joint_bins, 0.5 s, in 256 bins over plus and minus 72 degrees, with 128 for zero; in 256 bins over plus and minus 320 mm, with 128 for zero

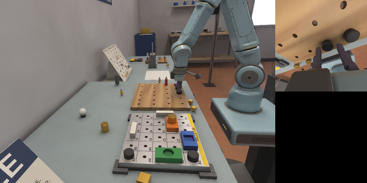R joints 25 16 29 138 -26 34 26, 386 3 30, 0 -1 -100, -27 -96 1, 38. Torso joints 464. Base. Camera 489 820 359, 13 -92 -38, -99 -12 -5

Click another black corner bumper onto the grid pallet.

126 131 125 130 125 123 133 135 128 128 128 128
